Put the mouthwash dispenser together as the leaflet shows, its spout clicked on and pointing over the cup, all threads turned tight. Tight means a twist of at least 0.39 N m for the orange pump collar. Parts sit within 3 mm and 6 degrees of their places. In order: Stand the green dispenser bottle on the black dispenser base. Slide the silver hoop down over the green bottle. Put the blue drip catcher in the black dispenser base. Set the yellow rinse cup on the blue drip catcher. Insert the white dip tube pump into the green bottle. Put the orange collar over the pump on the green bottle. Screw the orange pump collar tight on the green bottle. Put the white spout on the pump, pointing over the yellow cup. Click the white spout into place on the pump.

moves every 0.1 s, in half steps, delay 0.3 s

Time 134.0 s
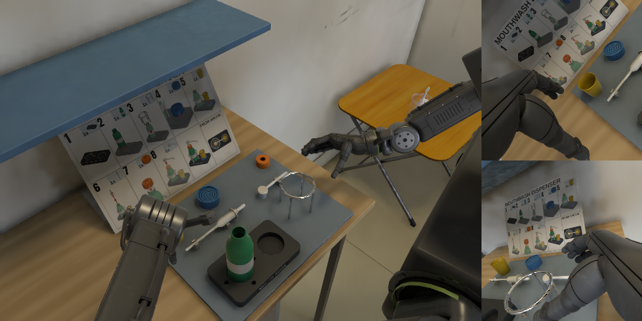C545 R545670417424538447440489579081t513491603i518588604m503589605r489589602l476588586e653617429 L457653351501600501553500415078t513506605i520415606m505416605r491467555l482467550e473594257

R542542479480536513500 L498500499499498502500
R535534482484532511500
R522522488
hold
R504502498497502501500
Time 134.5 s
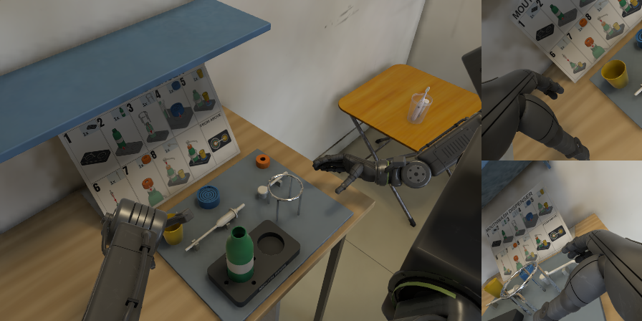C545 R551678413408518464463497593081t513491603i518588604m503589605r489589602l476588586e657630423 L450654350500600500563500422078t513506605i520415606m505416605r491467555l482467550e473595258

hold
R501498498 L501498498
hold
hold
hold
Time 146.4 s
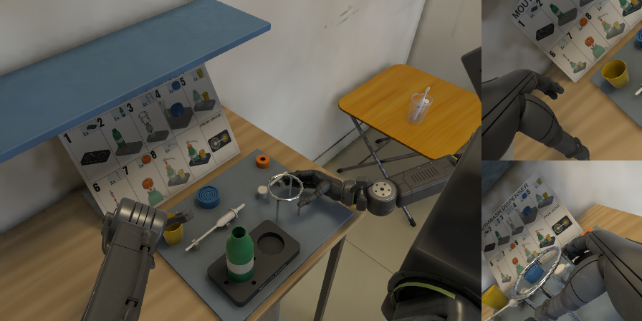C545 R529681407406515470469500595076t513495604i518584606m503584605r490585603l477584588e647658413 L450654350500600500563500422078t513506605i520415606m505416605r491467555l482467550e473594258

Rt500511500i500490500m500488500r500489500l500493503
Rt500509500i500490500m500489500r500489500l500489503
Rt500499500i500503500m500495500r500502500l500491501
Rt500504500i500501500m500500499r500501500l500494501
Rt500515500i500496500m500500499r500500499
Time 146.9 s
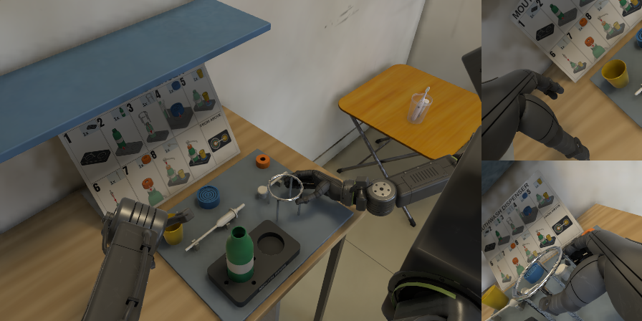C545 R529681407406515470469500595054t513505605i518573606m503571605r490575603l477577591e647658413 L450654350500600500563500422078t513506605i520415606m505416605r491467555l482467550e473594258

Rt501524497i500489499m500497499
Rt501524496i500488499m500494499r500497500
Rt501523496i500488499m500492499r500495500l501497500
Ri500486499m500490499l501495500
Rt500519497r500494500l500494500
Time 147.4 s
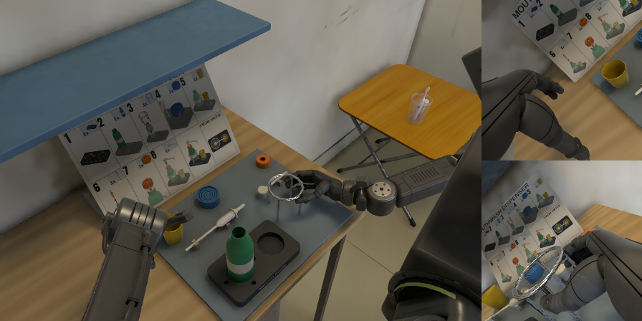C545 R529681407406515470469500595050t513509604i518573605m503570605r489576602l476570592e647658413 L450654350500600500563500422078t513506605i520415606m505416605r491467555l482467550e473594258

Rm500493499l500498500
hold
hold
R501474498
R496450495499498502500
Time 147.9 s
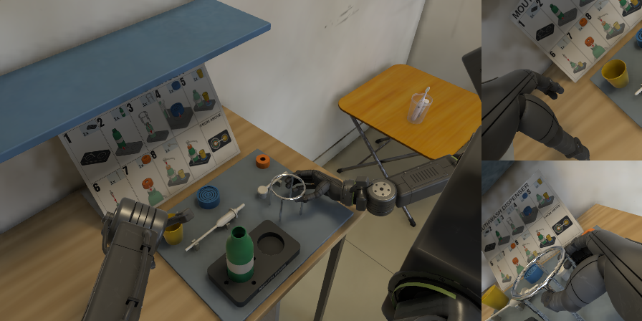C545 R529681407406515470469500595045t514511604i518571605m503567605r489574602l477567592e647658413 L450654350500600500563500422078t513506605i520415606m505416605r491467555l482467550e473594258

R481424485497490508500
R466410476497478515500
R452400464496470521500
R445396460495466523500
R444394454495462523500
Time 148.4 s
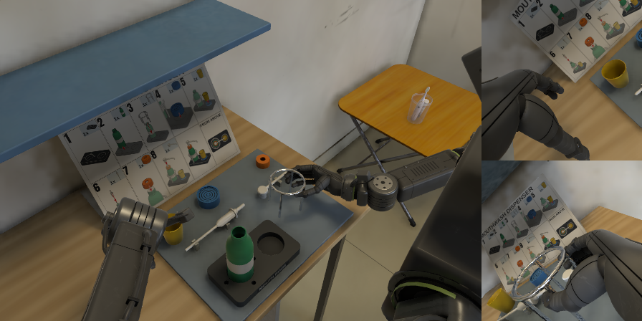C545 R527672405407513466466501594045t513511604i518571605m503567605r489574602l476567592e645655417 L450654350500600500563500422078t513506605i520415606m505416605r491467555l482467550e473594258

R443394451496460521500
R446398451497458519500
R449404450499456516500
R453412448501456513500t499520497r501495500l501499500e419462552
R456420446502454511500e416450553
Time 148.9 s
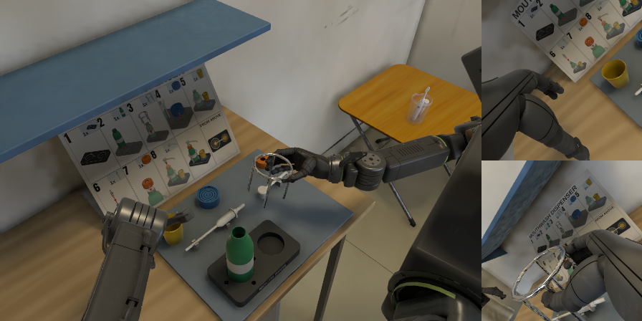C545 R515650395418497442443496582045t513511604i518571605m503567605r489574602l476567592e632654424 L450654350500600500563500422078t513506605i520415606m505416605r491467555l482467550e473594258

R459432445505454508500e416442548
R463444447507456504500e419442541
R465458447510456499500
R469472449515458495500
R472488451517458492500
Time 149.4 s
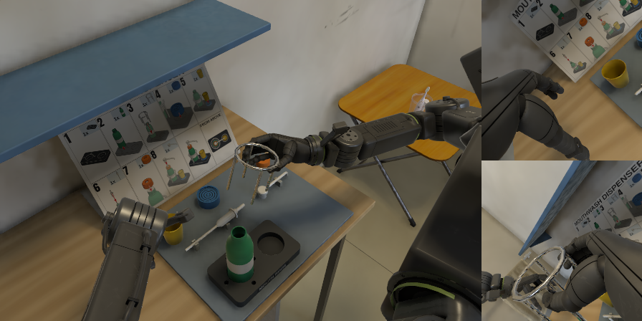C545 R505632383443492419419490558045t513511604i518571605m503567605r490574602l477567592e615645435 L450654350500600500563500422078t513506605i520415606m505416605r491467555l482467550e473595258

R475502453519458489500e432464509
R477514454521462485500e435464505
R479528458524466482500e436460504
R484542466522472481500
R489556474520478484500
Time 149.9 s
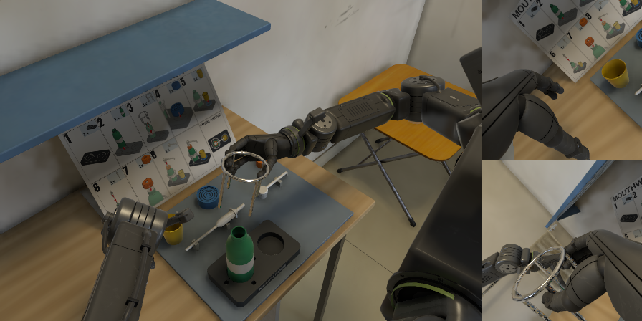C545 R499628371472503404405489528045t513511604i518571605m503567605r490574602l477568592e599635438 L450654350500600500563500422078t513506605i520415606m505416605r491467555l482467550e473595258

R494574484
R498588492
R502598497
R503600499
R503602499e509570468
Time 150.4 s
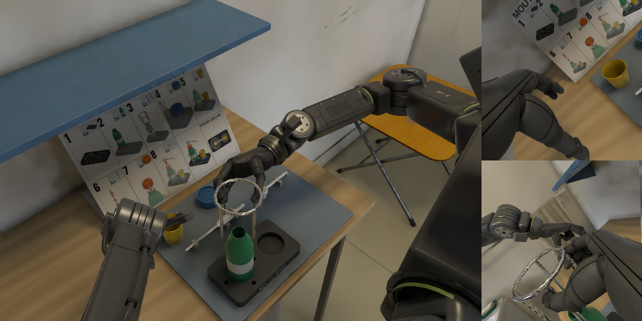C545 R496641365490518402401497510045t513511604i518571605m503567605r490574602l477568592e592636437 L450654350500600500563500422078t513506605i520415606m505416605r491467555l482467550e473595258

R503600499
R504594498
R504584498
R503554499
R503526499
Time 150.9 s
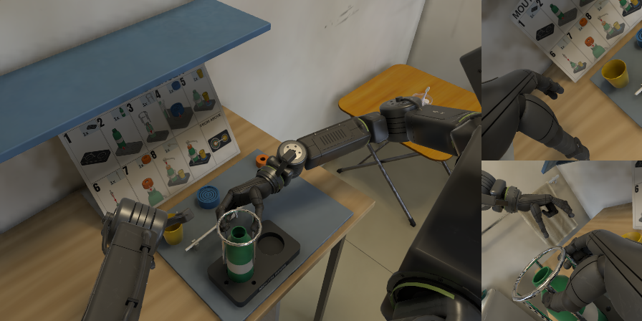C545 R496663365490519402401497510045t513511604i518571605m503567605r490574602l477568592e594652429 L450654350500600500563500422078t513506605i520415606m505416605r491467555l482467550e473595258

hold
R503500499501500498500
hold
hold
R499510497
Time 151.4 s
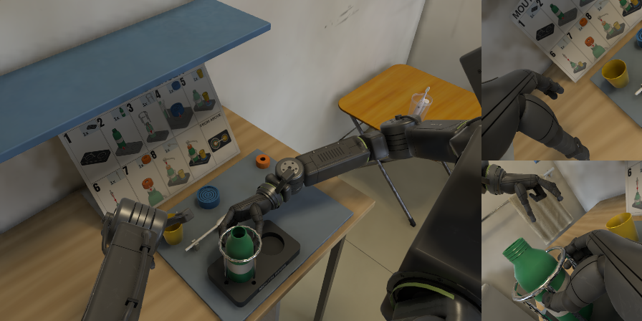C545 R496672365490519402401497510045t513511604i518571605m503567605r490574602l477568592e595656426 L450654350500600500563500422078t513506605i520415606m505416605r491467555l482467550e473595258

R499524494499500497500t501520497r500495500l502499500
R500534493
R502534494
R502524497
R503512499
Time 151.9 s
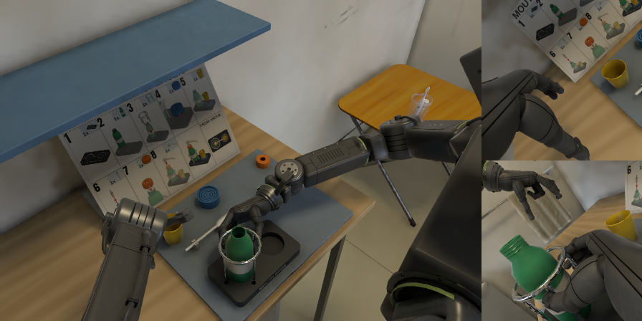C545 R496675364490519402400499510045t513511604i518571605m503567605r490574602l477568592e594658425 L450654350500600500563500422078t513506605i520415606m505416605r491467555l482467550e473595258

hold
hold
hold
Rt501515498i500491500m500495499r500496500l500499500
Rt500505500i500497500m500498500r500499500l500499500
